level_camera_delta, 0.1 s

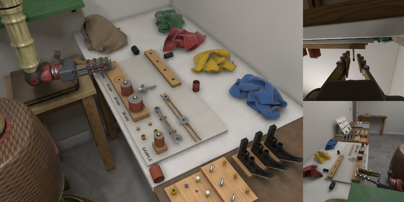R -244 637 908, 97 0 23, -23 0 97, 24. Base. Camera 705, -5 69 72, 100 7 0

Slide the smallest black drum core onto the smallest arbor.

R495466496503502501500
